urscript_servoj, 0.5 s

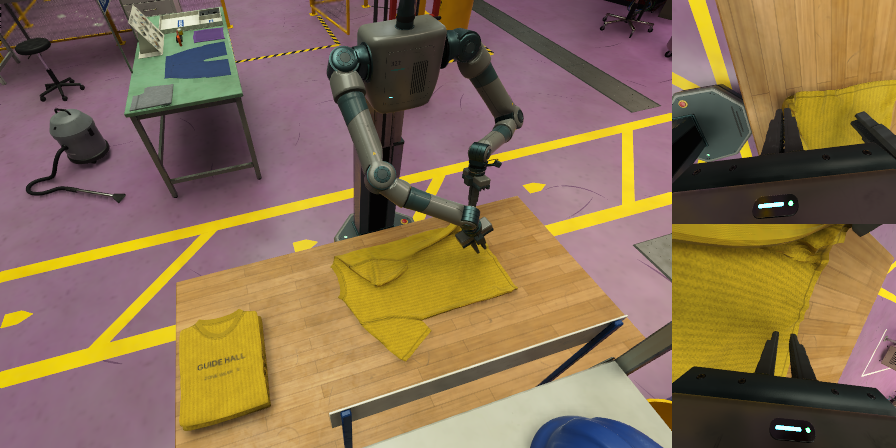R joints 56 2 -85 58 -103 54 -133, 614 158 67, -2 45 -89, -6 89 45, 20. L joints 12 41 -47 126 -155 92 146, 423 227 92, 24 -1 -97, 97 -1 24, 3. Torso joints 925. Base. Camera 1304 -606 1248, -64 16 -75, 29 96 -4
servoj([0.9710, 0.0318, -1.4780, 1.0120, -1.8047, 0.9425, -2.3218]) # right
rq_move(215) # right
servoj([0.2123, 0.7154, -0.8268, 2.2035, -2.7047, 1.6070, 2.5561]) # left
rq_move(249) # left
set_torso([0.925])
set_base([0.000, 0.000, 0.0000])

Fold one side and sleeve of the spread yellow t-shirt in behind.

servoj([1.0429, 0.2085, -1.5243, 1.2777, -1.8718, 1.0554, -2.1082]) # right
rq_move(175) # right
servoj([0.2656, 0.6993, -0.8055, 2.1297, -2.6071, 1.6249, 2.5115]) # left
rq_move(248) # left
set_base([0.000, 0.000, 0.0001])
